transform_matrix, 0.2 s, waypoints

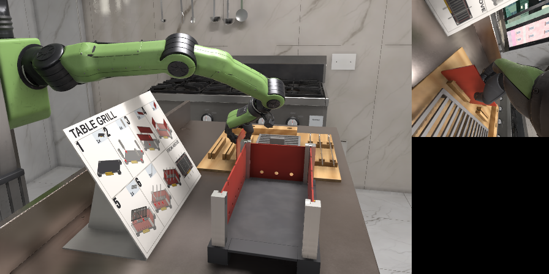R 391 -588 958, 55 8 -83, -14 99 0, 15, tips 15 32 124, 24 62 125, 6 62 125, -10 40 66. Base. Camera -686 -925 1318, 88 38 -30, 39 -92 -2
matrix: -0.824 -0.144 0.548 0.391 -0.117 0.990 0.084 -0.588 -0.554 0.005 -0.833 0.958; gripper: 0.015; thumb: 0.015 0.032 0.124; index: 0.024 0.062 0.125; middle: 0.006 0.062 0.125; ring: -0.010 0.040 0.066
base: 0.000 0.000 0.000

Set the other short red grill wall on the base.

matrix: -0.824 -0.135 0.550 0.390 -0.112 0.991 0.075 -0.587 -0.555 0.000 -0.832 0.958; thumb: 0.015 0.031 0.124; index: 0.023 0.062 0.125; middle: 0.006 0.063 0.125; ring: -0.010 0.040 0.065
